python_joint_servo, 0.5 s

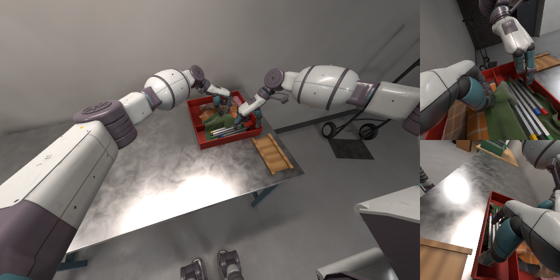R joints 84 64 -83 95 112 -64 -60, 606 -327 82, -17 -5 -98, 13 99 -7, 63, tips 21 1 153, 21 116 154, 9 54 93. L joints 88 1 -85 47 119 -60 -51, 743 -252 81, -30 -15 -94, -9 99 -13, 0, tips 20 -48 151, 25 -66 153, 8 -56 79. Torso joints 512. Base. Head -14 55. Camera 164 -18 673, 56 -14 -81, -25 -97 0
right.servo_j([1.463, 1.117, -1.455, 1.650, 1.954, -1.108, -1.045])
right.gripper.move(0.063)
right.move_thumb(0.021, 0.001, 0.153)
right.move_index(0.021, 0.116, 0.154)
right.move_middle(0.009, 0.054, 0.093)
left.servo_j([1.542, 0.020, -1.484, 0.815, 2.074, -1.043, -0.882])
left.gripper.move(0.000)
left.move_thumb(0.020, -0.048, 0.151)
left.move_index(0.025, -0.066, 0.153)
left.move_middle(0.008, -0.056, 0.079)
torso.move(0.512)
base.move(0.000, 0.000, 0.000)
head.move(-0.250, 0.951)

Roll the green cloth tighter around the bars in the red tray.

right.servo_j([1.492, 1.197, -1.474, 1.741, 1.787, -1.039, -0.777])
right.gripper.move(0.084)
right.move_thumb(0.021, -0.014, 0.152)
right.move_index(0.021, 0.129, 0.153)
right.move_middle(0.009, 0.054, 0.092)
left.move_thumb(0.025, -0.075, 0.140)
left.move_index(0.030, -0.041, 0.141)
head.move(-0.248, 0.951)
